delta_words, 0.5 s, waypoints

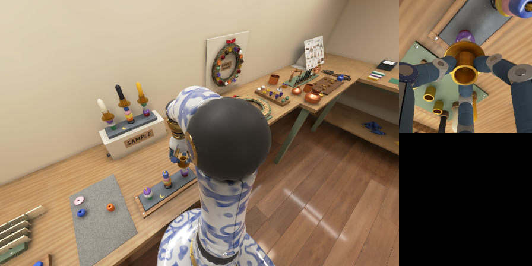R -70 535 401, 0 100 1, -78 -1 63, 21, tips 0 -20 146, 16 9 146, -15 9 146. Base. Camera 682, 0 69 72, 100 0 0

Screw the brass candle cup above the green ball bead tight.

R left 1 near 2 cw 63 close 1t500529482i465479470m534479470 B500500500
